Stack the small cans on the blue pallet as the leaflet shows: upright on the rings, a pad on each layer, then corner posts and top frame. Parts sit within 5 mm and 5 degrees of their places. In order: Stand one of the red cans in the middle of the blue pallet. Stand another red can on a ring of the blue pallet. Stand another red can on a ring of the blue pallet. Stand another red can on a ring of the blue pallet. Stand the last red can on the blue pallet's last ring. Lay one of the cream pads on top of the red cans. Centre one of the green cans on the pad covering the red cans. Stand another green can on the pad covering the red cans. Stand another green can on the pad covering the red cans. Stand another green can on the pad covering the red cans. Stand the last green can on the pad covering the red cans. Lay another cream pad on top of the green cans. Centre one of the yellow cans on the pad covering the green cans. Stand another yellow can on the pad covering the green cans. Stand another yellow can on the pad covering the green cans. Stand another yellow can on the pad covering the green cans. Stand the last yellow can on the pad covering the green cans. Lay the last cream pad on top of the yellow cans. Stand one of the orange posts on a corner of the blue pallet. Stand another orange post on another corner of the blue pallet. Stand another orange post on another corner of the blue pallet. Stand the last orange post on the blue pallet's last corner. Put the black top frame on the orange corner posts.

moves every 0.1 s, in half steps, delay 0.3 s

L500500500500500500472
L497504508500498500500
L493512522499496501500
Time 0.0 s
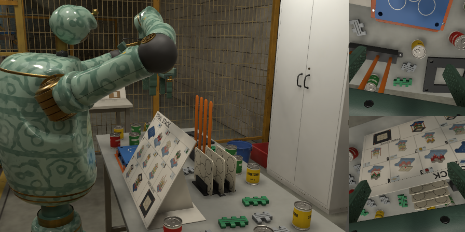C514 R481550517500600500476500597110e491515449 L493572619499600500475500597110e433533655

R497498500 L489528542498492504500
L486544559498486504500
L483556564497482506500
L482564567495478507500
L482566567495476507500
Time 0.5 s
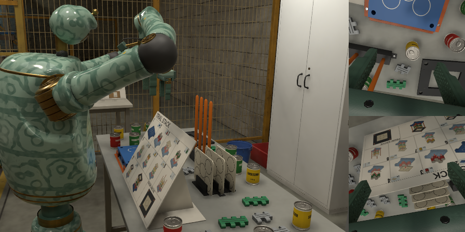C514 R481549517500600500475500597110e491515449 L492577626497600499470500596082e430535657

L484566566497476508500
L484566566497476508500
L484566566495478507500
L484568566495478507500
L482568567498478507500
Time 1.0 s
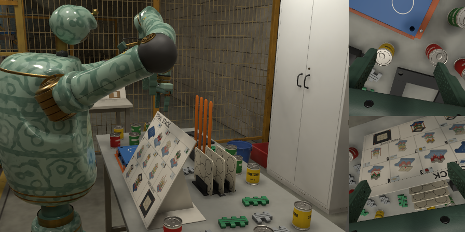C514 R481549517500600500475500597110e491515449 L487595645491599493450501587082e422545662

L484564563498480507500
L484560557497482506500
L489548542499488501500
L496534522500494500500
L498520507
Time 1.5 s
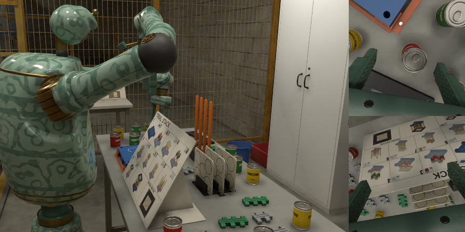C514 R481549517500600500475500597110e491515449 L483614663485598486433500574082e419552663

hold
hold
hold
hold
hold
L500498500
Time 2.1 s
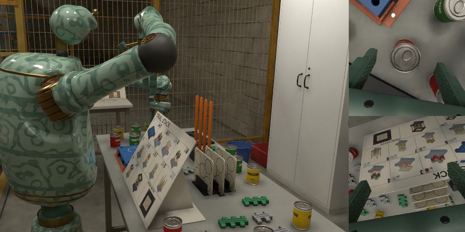C514 R481549517500600500475500597110e491515449 L482621667485598485430500571082e419556663

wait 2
L500512500501498501500
L500528500
L500538500
L501542501
L500540500
L500534500
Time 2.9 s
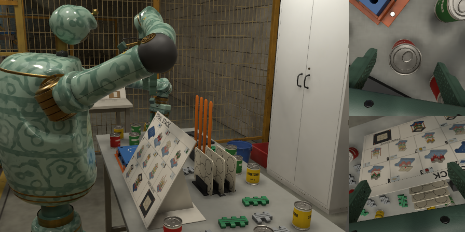C514 R481549517500600500475500597110e491515449 L482625667485598486429500571082e420557663

L500528500
L499526499
L500520500
L500514500
hold
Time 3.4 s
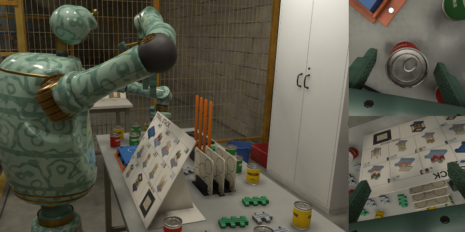C514 R481549517500600500475500597110e491515449 L482635667485598485429500571082e422562661

hold
hold
L499500499500500500460
L499500499500500500460
L500500500500500500476
hold
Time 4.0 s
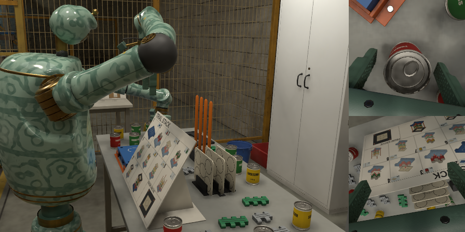C514 R481549517500600500475500597110e491515449 L482637667485598486429500571082e422563661

L500488500
L500470500
L499444499
L499420499
L497410494
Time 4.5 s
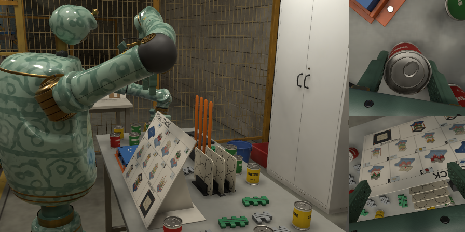C514 R481549517500600500475500597110e491515449 L482637667485598486429500571052e422563661

L496418487
L492434467
L485450436
L479464414499498501500
L475472401
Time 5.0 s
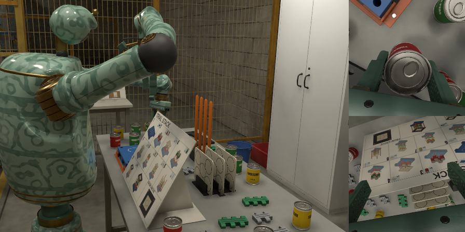C514 R481549517500600500475500597110e491515449 L482617666485598486429500571052e419555663

L475480398499498501500
L477488397497496500500
L475498398499496499500
L474506397
L475514401499498501500
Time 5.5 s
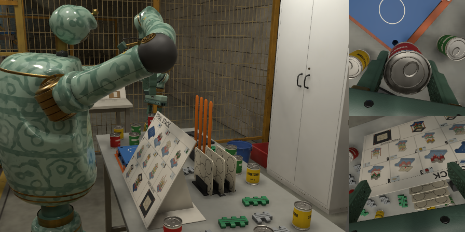C514 R481549517500600500475500597110e491515449 L477608644485598486429499570052e413551665

L476522408499496501500
L481524428
L488524457
L494518478
L498506491
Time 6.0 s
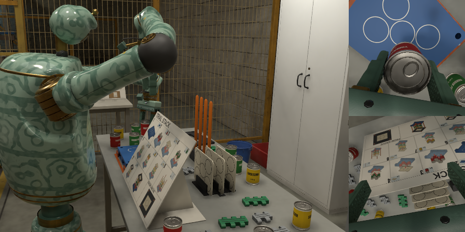C514 R481549517500600500475500597110e491515449 L470611617486598486426499567052e417552664

hold
hold
L494514503
L490530504
L491534502
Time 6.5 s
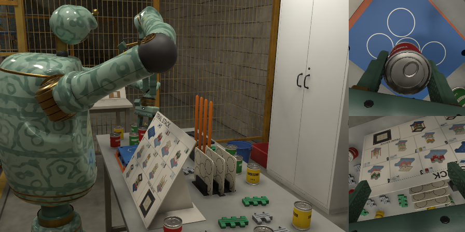C514 R481549517500600500475500597110e491515449 L468614611486598485426500567052e419554663

L496534501
L500532500
L500530500
L500524500
L500516500
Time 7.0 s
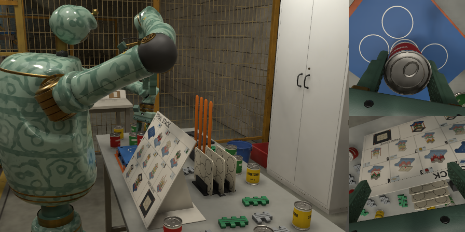C514 R481549517500600500475500597110e491515449 L467622611486598485426499567052e418557663

hold
L497504500
hold
hold
L500498500
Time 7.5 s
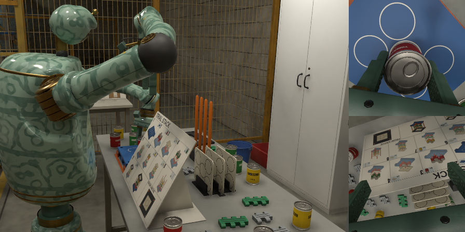C514 R481549517500600500475500597110e491515449 L467627611486598485426500567052e418559663

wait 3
L499500499500500500514
hold
hold
L499488501
L497472500
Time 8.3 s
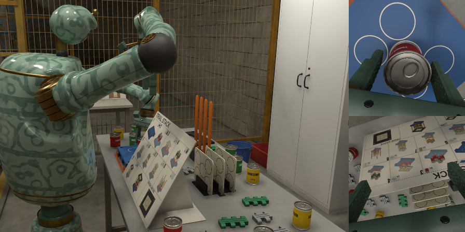C514 R481549517500600500475500597110e491515449 L467627611486598485426500567066e418560663

L499450499
L499428501
L500430521
L502446550
L505460574499490501500
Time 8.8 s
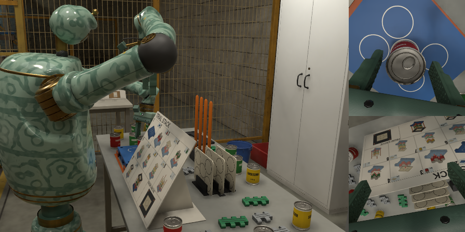C514 R481549517500600500475500597110e491515449 L467619611486598485426500567066e418557663

L505468589500478500500
L506478597500470500500
L508486598500466500516
L508494598500462500500
L508500598500460500500
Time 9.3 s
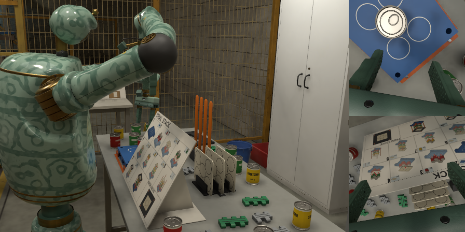C514 R481549517500600500475500597110e491515449 L468606629488598483419500559066e409550666

L506504599501458501500
L508510598501458501500
L509516600501458499500
L509520600501458499500
L509526597503460500500
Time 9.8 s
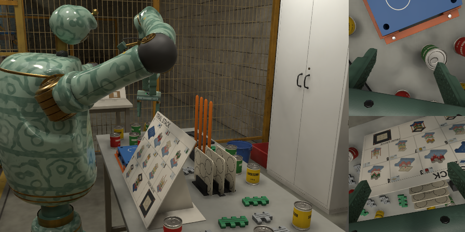C514 R481549517500600500475500597110e491515449 L471606657494598479403500524082e401549667

L509532594503462500500
L510536588501466499500
L509540581501470499500
L504536558503480500500
L504530531
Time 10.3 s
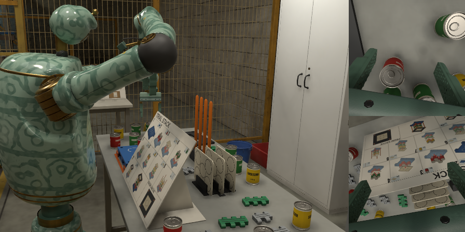C514 R481549517500600500475500597110e491515449 L473613684502598478401499487082e405552667

L502520511503498500500
hold
L500500500
hold
L500500500
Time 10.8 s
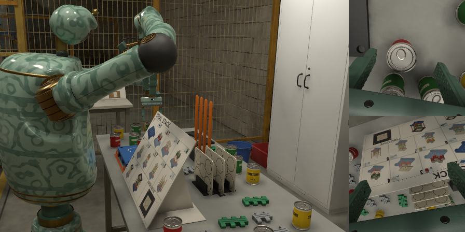C514 R481549517500600500475500597110e491515449 L474621695505598479403499475082e413555665

L501508501
L506522503
L506534503
L504542504501500499500
L503540503
L500534500
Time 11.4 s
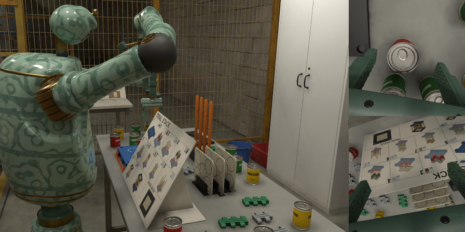C514 R481549517500600500475500597110e491515449 L475623695505598480403499475082e415557664

L500530500
L500528500
L500522500
L500514500
L499508499
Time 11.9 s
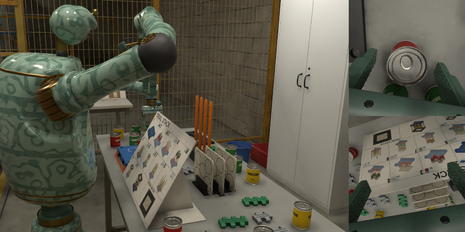C514 R481549517500600500475500597110e491515449 L476634696505598480403500475082e418562662

hold
hold
L500498500500500500460
L500498500500500500460
L500498500500500500466
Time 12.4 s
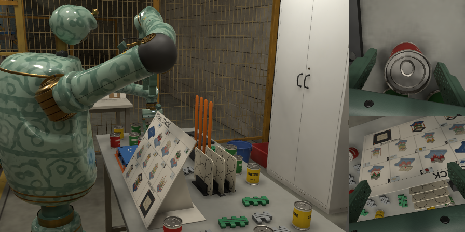C514 R481549517500600500475500597110e491515449 L476638696505598480403500475082e420564662

hold
hold
L499486499
L499466499
L499440499e484466512
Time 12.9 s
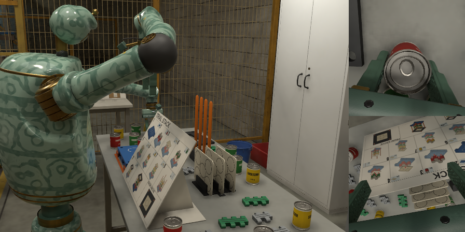C514 R481549517500600500475500597110e491515449 L476638696505598480403500475052e420564662

L499416499e482456513
L499404496500504500500
L498404491499508501500
L496410471499514501500
L491424446500520500500
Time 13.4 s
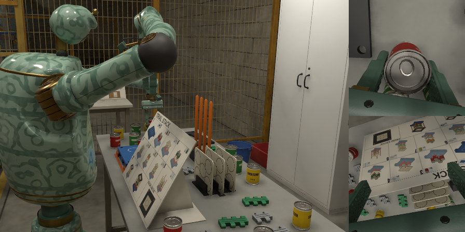C514 R481549517500600500475500597110e491515449 L476623696505598481403500475052e416557664

L488440424499526499500
L488452409497528500500
L488464403499530501500
L488474400499532501500
L487482399499534501500
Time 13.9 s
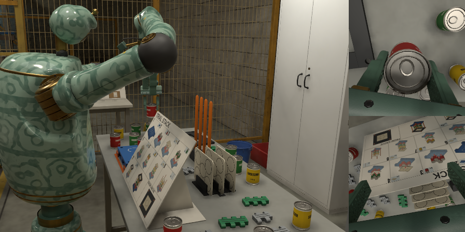C514 R481549517500600499475500597110e491515449 L474602682502598480400501493052e406549667

L485486397499534501500
L485490397499534501500
L487492396499534501500
L487496396499534501500
L488498397499534501500
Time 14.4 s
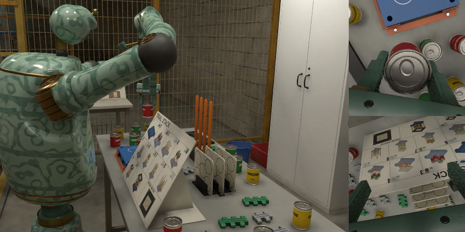C514 R481549517500600499475500597110e491515449 L470597655496598481403500523052e400547668

L487500396499532501500
L485504397497530500500e537494493
L487508396497528500500
L488508397499528501500
L488512403499522501500
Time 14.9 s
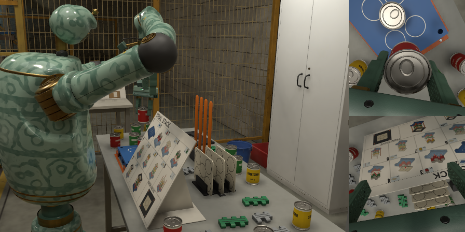C514 R481549517500600499475500597110e491515449 L466597627489598484415499552052e406547667

L489516410500514500500
L492520432
L495520459
L497512481497500500500
L497504494
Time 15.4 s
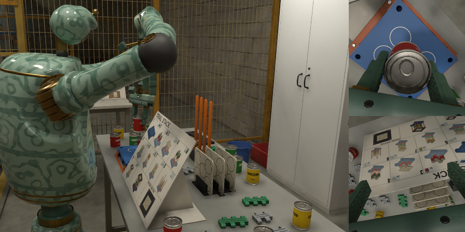C514 R481549517500600499475500597110e491515449 L463600601486598486426499568052e421547663

hold
hold
L500512500
L501530501
L501548501
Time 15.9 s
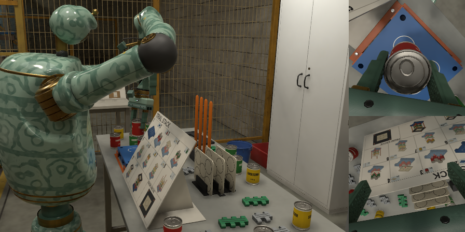C514 R481549517500600500475500597110e491515449 L463603598486598485426500568052e424548662

L500558500
L499554499
L499544499
L499538501
L499532501
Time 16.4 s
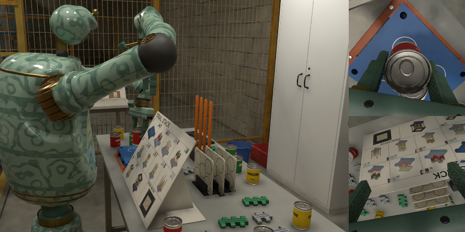C514 R481549517500600500475500597110e491515449 L463615598485598485426499568052e424554661

L500530500
L500528500
L499522499
L499514499
hold
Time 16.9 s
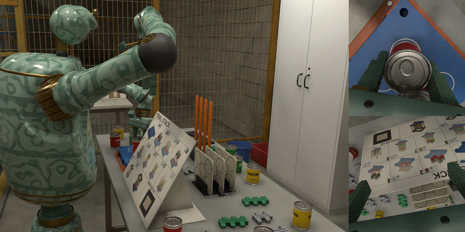C514 R481549517500600500475500597110e491515449 L463625598486598485426500568052e424560661

L500504500
hold
hold
L500498500500500500500
hold
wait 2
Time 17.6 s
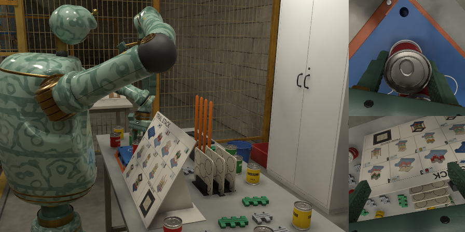C514 R481549517500600500475500597110e491515449 L463627598486598484426500568052e424561660

L499500499500500500514
hold
hold
hold
L500498500
L500486500
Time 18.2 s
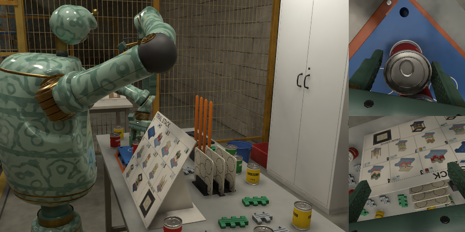C514 R481549517500600500475500597110e491515449 L463627598486598484426500568066e424561660

L499470501501500499500
L497448500
L499428499
L499432499
L499454499
L500474500
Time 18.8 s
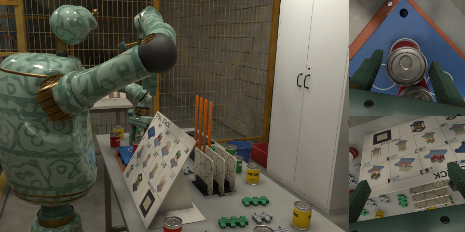C514 R481549517500600500475500597110e491515449 L463621598486598485426500568066e424558661

hold
hold
hold
B498500505
B492501516
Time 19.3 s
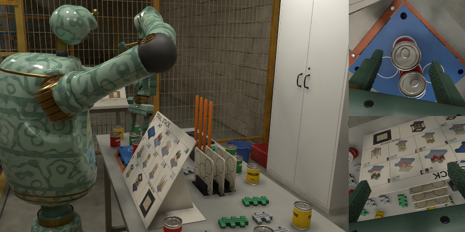C514 R481549517500600500475500597110e491515449 L463610598486598485426500568066e424552661

B485502530
B478503543
B472503554
B468503562
B465503568
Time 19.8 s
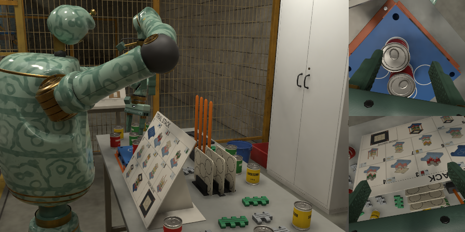C514 R479550521500600500471500596110e491515453 L457610600487598485423499564066e414552662

B464503571
B464503572
B466503568
B469503561
B473503552
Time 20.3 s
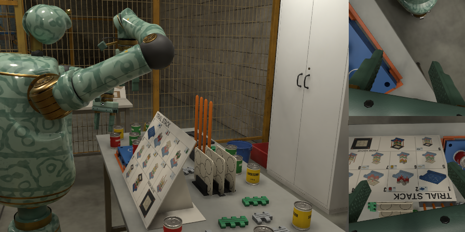C514 R460549537500600499449500586110e489515475 L419610609491598482410500544066e363552659

B479502541
B486502528
B493501514
hold
hold
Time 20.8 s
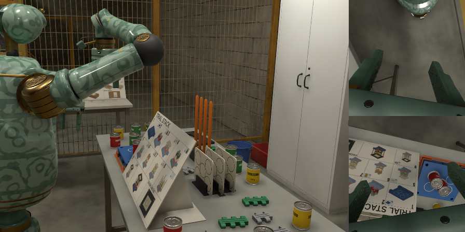C514 R440549548500600499431501573110e483515493 L385610609495598480403500523066e320552645

hold
hold
hold
hold
L513504515501496501516
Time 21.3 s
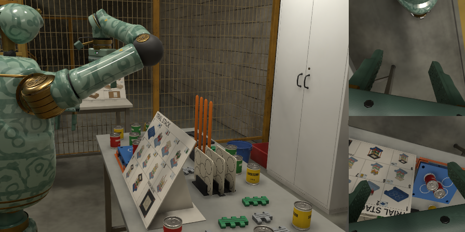C514 R438550549500600500429500571110e482515495 L382610608496598480402500521066e315552643

L528510531503492500500
L546520550506488500500
L560530564508484500500
L569532570510480499500
L573530574511476498500
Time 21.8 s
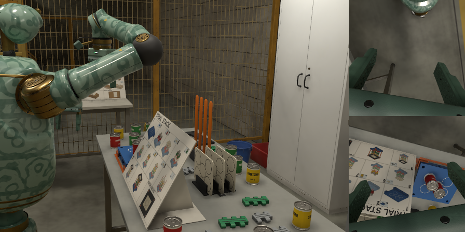C514 R438549549500600500429500571110e482515495 L385611612496598481402499518082e318552644

L577524576513476499500
L577516573513476499500
L581508572513476499500
L584502569513476499500
L582494564511480498500
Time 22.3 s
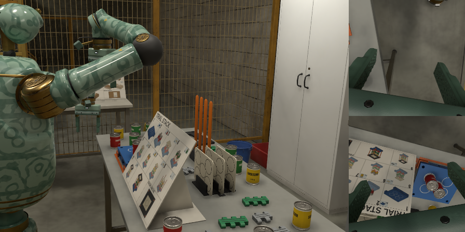C514 R438549549500600500429500571110e482515495 L404619632498599489400498498082e333555643

L572488553511484498500
L552494537509488498500
L530502519
L512504508
L503500503
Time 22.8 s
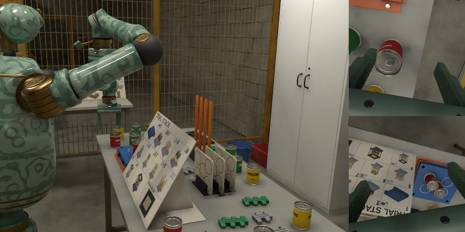C514 R438549549500600500429500571110e482515495 L426619650499600498403498478082e356556638

hold
hold
hold
hold
hold
hold
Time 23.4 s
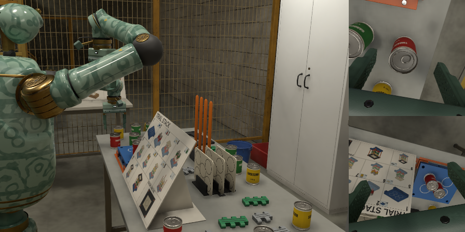C514 R438549549500600500429500571110e482515495 L430620652500600500403500476082e360556636

L495510510500498500500
L493524519
L495538524
L495546521501500501500
L495542512
L498536504
L500532500
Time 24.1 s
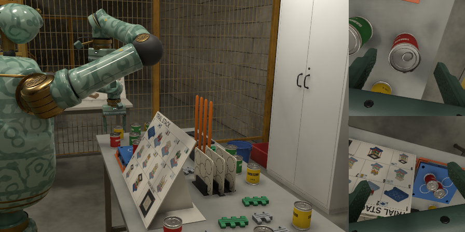C514 R438549549500600500429500571110e482515495 L429625656500600499403500475082e361559635

L499530499
L500522500
L500516500
hold
L499500499
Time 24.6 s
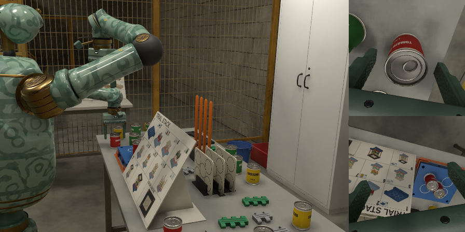C514 R438549549500600500429500571110e482515495 L429635658499600500403499475082e363565633

hold
hold
L500500500500500500460
L500500500500500500460
L499498499500500500466
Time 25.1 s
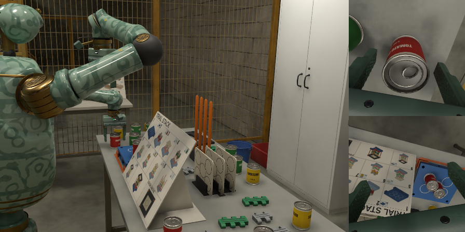C514 R438549549500600500429500571110e482515495 L429638658499600500403499475082e363566632

L499498499
L500494500
L500478500
L500458500
L499432499
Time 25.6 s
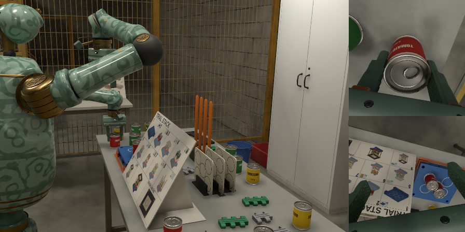C514 R438549549500600500429500571110e482515495 L429638658499600500403499475052e363566632

L499412496
L503406494
L509412486
L527430465500498500500
L545446443
